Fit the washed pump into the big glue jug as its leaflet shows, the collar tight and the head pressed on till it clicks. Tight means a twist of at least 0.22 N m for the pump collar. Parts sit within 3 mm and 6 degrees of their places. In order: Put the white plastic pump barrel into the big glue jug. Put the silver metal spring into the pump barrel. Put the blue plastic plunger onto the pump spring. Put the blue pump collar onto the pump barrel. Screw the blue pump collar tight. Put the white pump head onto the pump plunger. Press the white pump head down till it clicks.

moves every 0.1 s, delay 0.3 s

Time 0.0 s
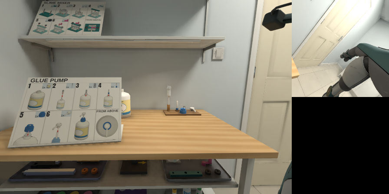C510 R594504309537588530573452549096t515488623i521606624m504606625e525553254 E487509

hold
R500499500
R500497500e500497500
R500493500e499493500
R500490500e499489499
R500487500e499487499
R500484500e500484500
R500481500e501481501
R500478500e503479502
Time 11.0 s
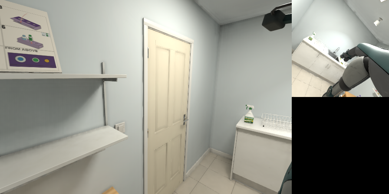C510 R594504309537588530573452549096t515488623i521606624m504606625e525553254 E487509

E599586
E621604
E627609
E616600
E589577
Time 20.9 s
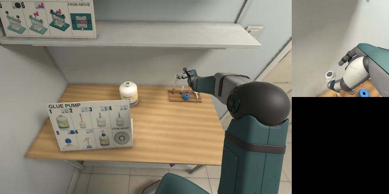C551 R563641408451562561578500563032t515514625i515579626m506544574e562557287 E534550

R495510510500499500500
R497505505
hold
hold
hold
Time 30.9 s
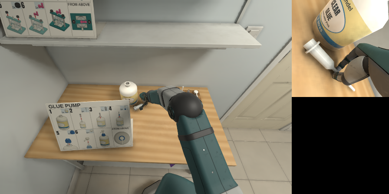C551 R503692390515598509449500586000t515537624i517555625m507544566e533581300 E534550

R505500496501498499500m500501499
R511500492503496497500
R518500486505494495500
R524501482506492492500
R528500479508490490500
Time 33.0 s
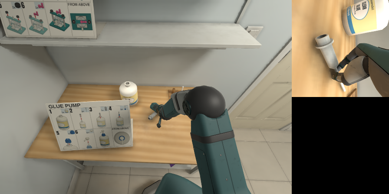C551 R526693374534587536428500569001t516535624i517557625m507545563e541568295 E534550

Rm500500506
Rm500500506
Rm500500505
hold
hold
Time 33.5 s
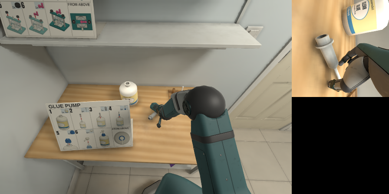C551 R526693374534587536428500569031t515515624i516579625m507543571e541569295 E534550

R500499500
R500498499
R500494499
R500489500
R497484497
R492479491499499501500
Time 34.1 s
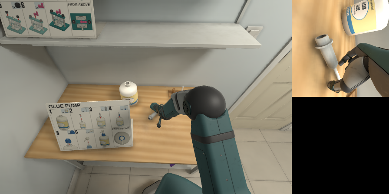C551 R526692374534587536428500569032t516514624i516579625m507543574e541568294 E534550

R484481483498498502500
R476490475497497502500
R473498472496497503500
R474500474497497503500
R479500479498498502500
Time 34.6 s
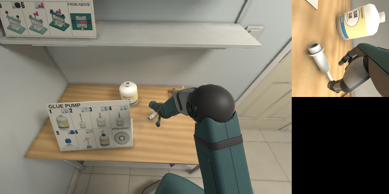C551 R519683367531588535426500567032t516514624i516579625m507543574e539560287 E534550

R485499485498498501500
R491500491498499501500
hold
hold
hold
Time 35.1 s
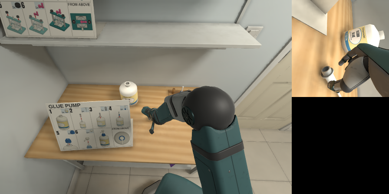C551 R510683357527590533423500564032t516514624i516579625m507543574e535557283 E534550

R500507500499501501500t500506500i500495500
R500514500499502501500
R500516501499502501500i500495500
R500513500499502501500t500504500i500495500
R501509500t500503500i500495500
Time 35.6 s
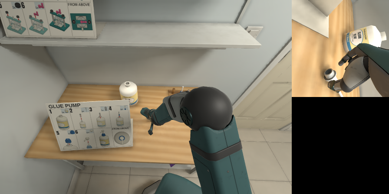C551 R510686357527591531424500565027t516518624i516576625m507543574e535559285 E534550

R500505500t499503500i499495500
Rt499504500i499495500
R500501500i500495500
R500500500500501500500t500504500i500494500
Rt500504500i500494500
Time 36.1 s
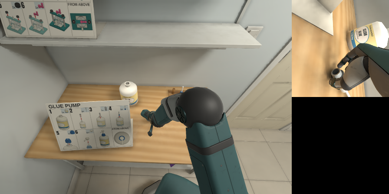C551 R510691357526592530425500566018t515522624i515569626m507543574e534562287 E534550

Rt500504500i500494500
R500500500500500500500t500505500i501494500
Rt500504499i501494498
Rt501512497i502488496m500500498
Rt502519494i503482492m500500497
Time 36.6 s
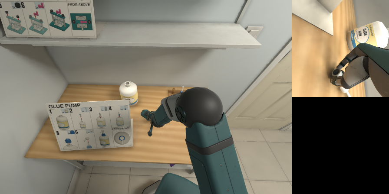C551 R510691357526592529426500567011t515526625i515562626m507543574e534562287 E534550

R499497502500502502500t502520494i503482493m500500497
R497494505500504504500t502521494i504480493m500500497
R495491509500507507500m500500497
R493488512500510510500m500500497
R493485514499512512500i501480492m500500497
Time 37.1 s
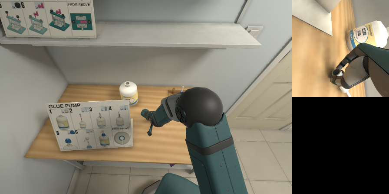C551 R509690358524593529428498569010t515527624i516561625m507543571e534562287 E534550

R494483515500512513500
R495483516500512513500t504520494m500500497
R497482517500513513500
R499482517500513513500m500500497
R500482517500513513500
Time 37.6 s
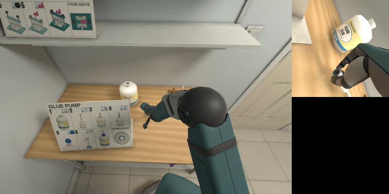C551 R505682365509597524446485583010t515527624i515560626m507543567e535560286 E534550

R502482517500512513500
R505483516500512513500t501521494m500501499
R506483516500513514500
R507483516501513514500
R509483515501512513500
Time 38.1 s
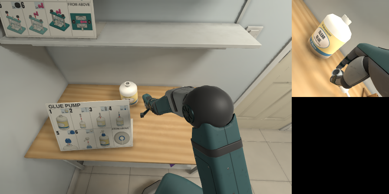C551 R505672374491597524472475593010t516527624i515560626m507544564e538559285 E534550

R511483514500512513500
R513484513500512513500
R515485513501512514500
R516486512501512514500
R517486511501512514500
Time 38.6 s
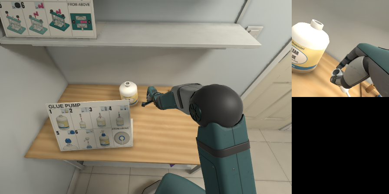C551 R509663382472592528501471596010t516527625i515560626m507544563e541557285 E534550

R519486510501512514500
R520488509501512514500
R521489507502512513500
R522490506502511513500
R523491504502511514500
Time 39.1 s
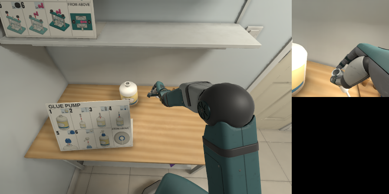C551 R517655389456582537530474592010t516527625i515560626m507544563e545556284 E534550

R524492503502511514500
R524493502502511514500
R524494500502511515500
R525495498503511515500
R525496498503511514500
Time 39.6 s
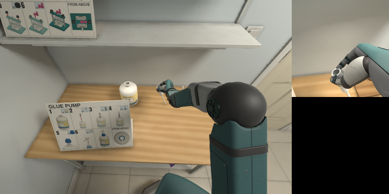C551 R528650391446567550554482582010t516527625i515560626m507544563e550555284 E534550

R523498497503509513500
R521499497503508512500
R516500497502506509500
R511499498501504506500
hold
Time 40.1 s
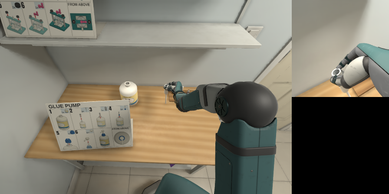C551 R540648390441550564571495570010t515527624i515560626m507544563e554555284 E534550

R502500499
hold
hold
R500492500t502520494i503482493
R499483500t502518495i503483494
R493473499501499500500t502517495i503484494
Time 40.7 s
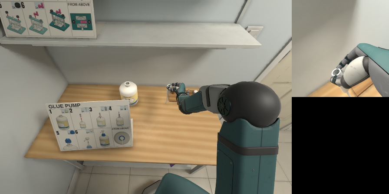C551 R543647390441546567574498567010t515527624i515560626m507544563e555555284 E534550

R485467498502497500500i502485495
R472467497503495500500t501516496i502486495
R462469496504493501500t501515496
R457470496505493501500
R457471496506492501500
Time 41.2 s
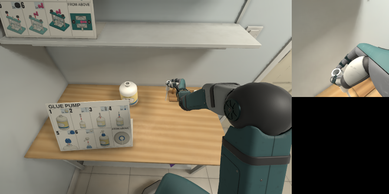C551 R539635389439545566572497569010t516527624i515561626m507544563e553548276 E534550

R457471495506492501500
R456471495505492501500i502486495
R456470495505492502500t501514496
R456470495505492502500
R456472495506492502500
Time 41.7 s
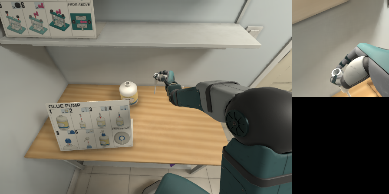C551 R514617387429537560561490579010t515527624i515561626m507544563e548544269 E534550

R455475495507492502500
R457480496508493503500
R461487497508494503500
R470493499506495503500
R480496499504497502500
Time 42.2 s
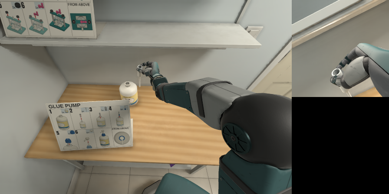C551 R492604385421529554551483584010t515527624i515561625m507544563e543543266 E534550

R489498499503498501500
hold
hold
Ri502487496
hold
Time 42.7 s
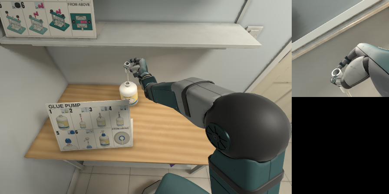C551 R481601384417522551546478586010t515527624i515561625m507544563e539545268 E534550

hold
R500505502500500501500
R500511503
R499516505500500501500
R498518507499500501500
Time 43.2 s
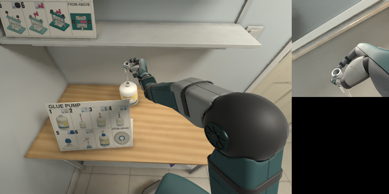C550 R481601384416521551546478586010t515527624i515561626m507544563e539546269 E534550

R496521511496500499500
R494524516493500497500
R492526520489500496500
R492527522487500495500
R493527520487500494500
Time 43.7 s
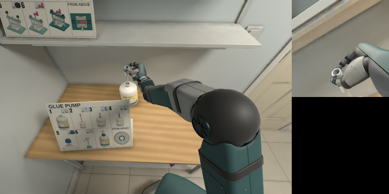C551 R479612389417525550546482587010t515527624i515561626m507544563e536551276 E534550

R495526517488500494500
R497524511491500496500
R499522506495500498500
R500520502
R501519501
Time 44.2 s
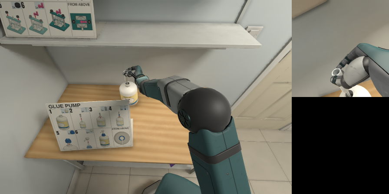C551 R475627398420542542545497589010t515527624i515561626m507544563e533558283 E534550

R501521500
R501523500
R501523500
R501522500
R500517500
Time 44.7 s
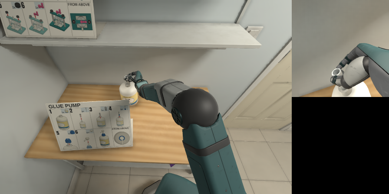C551 R475640399420543542545498589010t515527624i515561626m507544563e531564288 E534550

R500512500
R500505499
R501502499
hold
R500500500499500500500
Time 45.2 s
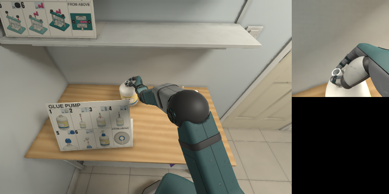C551 R475647399420543542545498589010t515527624i515561626m507544563e530568291 E534550

R500500500
hold
Rt501511498i502490497
R501500500t500504499i500496499
Rt500499500i500501500
R502499499t500497500i499503500
R503498498t500495500i500505500
R508496496500501500500t500489499i500514499m500501503
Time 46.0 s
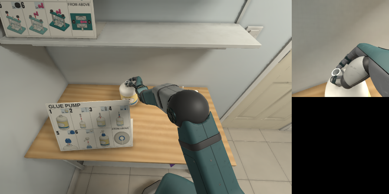C551 R475647399420544542546499589012t515526624i515562626m507544563e530568291 E534550

R514493494500501499500t500493500i500511500m500499504
R525492494501502495500t500498500i500507500m499499509
R535494496501501490500i500501500m499499508
R543500503501500483500
R547506509500498476500m500500503
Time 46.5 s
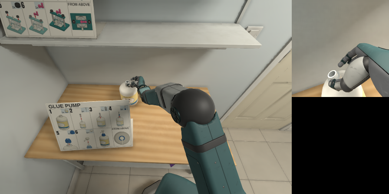C551 R482645397422546543547497588027t515517624i515575626m507544568e533564289 E534550

R548510513499497474500
R549509514499496474500
R549509515498495474500
R549509516497494475500
R549508516496494476500
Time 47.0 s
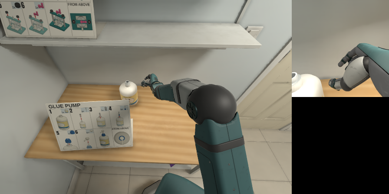C551 R510649402449576540536477590025t515519624i515575625m506543574e542561289 E534550

R550508516496493476500
R550509515495492477500
R549512514495492478500
R549515511495491479500
R549518509494491480500
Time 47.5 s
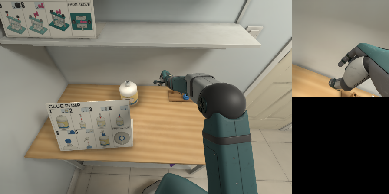C551 R534654409479593530515473595025t515519624i515575625m506543574e551565293 E534550

R548520507494491482500
R548521506494491483500
R548522505493491484500
R547523504493491485500
R542523503494491486500
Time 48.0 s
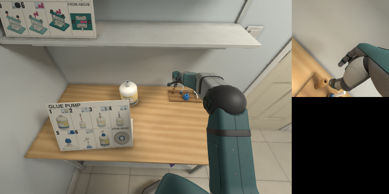C551 R560665414510598518490483598025t515519624i515575625m506543574e559573300 E534550

R537520503494492488500
R528514502496494492500
R519509501497496495500
R509505500
hold
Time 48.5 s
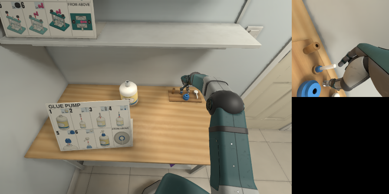C551 R582675415531595510473498596025t515519624i515575625m506543574e567585305 E534550

hold
hold
R505509500500501500500t500505500i500495500
R508517502
R508520503500501500500t500505500i500495500
R507516502t500504500i500495500
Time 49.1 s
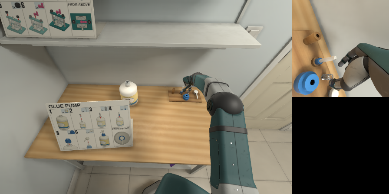C551 R584677415533594509472500596024t515519624i515575625m506543574e568587306 E534550

R505510501501501500500t500504500i500495500
R503507500t500504500i500494500
Rt500504500i500494500
Rt499504500i500494500
R500500500t499504500i500494500
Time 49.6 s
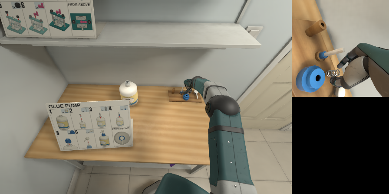C551 R588685416533594509474500597013t516526624i515567626m506543574e569593308 E534550

Rt500504500i501494500
Rt500505500
Rt501504499i501495498
Rt501509497i501490496m500500497
Rt501513495i502486494
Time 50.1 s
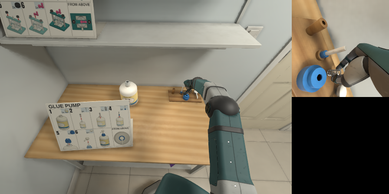C551 R588686416533594509474500597006t515531625i516559626m506543574e570593308 E534550

R500498500i502488496m500500497
R500491500t501514496i502488496m500500497
R499482499m500500497
R495473497500499500500t502514496m500500497
R489467494501498500500
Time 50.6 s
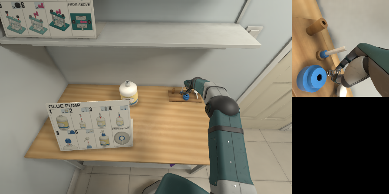C551 R588685416533594509474500597004t515532624i516558625m506544571e569593308 E534550

R475470487502496500500t502513496i502487495m500500497
R462476480503495500500
R454479478503493500500
R452480480503493500500m500500497
R450481484502492500500
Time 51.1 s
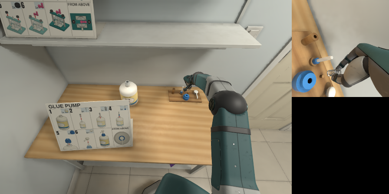C551 R580671412533594513470497595004t515532624i516558625m506544567e565577301 E534550

R449480487502492500500
R448480491502492500500i502487496m500501498
R448480493501492500500
R447480495501492501500
R447479496502492501500
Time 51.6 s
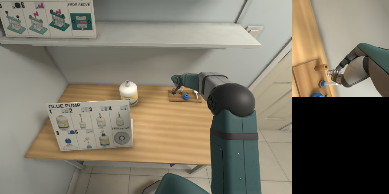C551 R551659403530592524455492589004t515532624i516558625m507544563e554563293 E534550

R447479497502492500500
R447479498502491500500
R447481498502492501500
R447482497501492501500
R446482497502492501500
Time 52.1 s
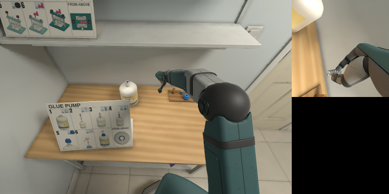C551 R526649402526592530443489582004t515532624i516558626m507545562e545559288 E534550

R446484497503492501500
R445486496503492501500
R445488495503492501500
R449492495503493502500
R455495495504494502500
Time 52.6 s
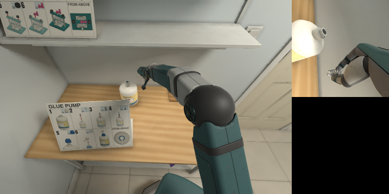C551 R498639401520591538432485572004t515532624i516558626m507545562e535560286 E534550

R466498496503495502500
R477500496502497501500
R488500498502498501500
hold
R499500499
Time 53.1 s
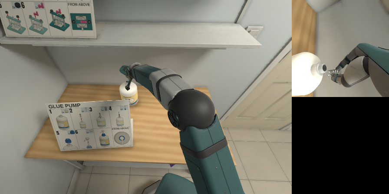C551 R475636399513589544424480562004t515532624i516558626m507545562e528563286 E534550

hold
hold
hold
R501501500500501501500
R501502501500502503500
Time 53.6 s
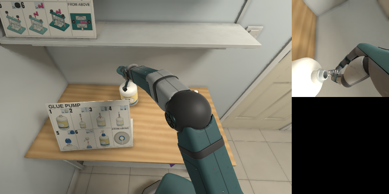C551 R473636399512588545424479561004t515532624i516558626m507545562e528563286 E534550

R501502501501502503500
R501503500501502503500
R501503499
R501503499
R502502498
R502502497
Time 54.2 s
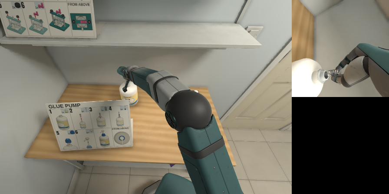C551 R473638399509588546427475563004t515532624i516558626m507545562e528563286 E534550

R502501497
R501500497
R501500498
R501501498
R501502499498500499500
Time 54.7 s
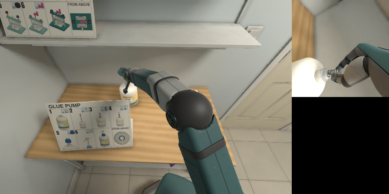C551 R474639398509588546427475563004t515532624i516558626m507545562e528562285 E534550

R500502501497500498500
hold
hold
R500500499
hold
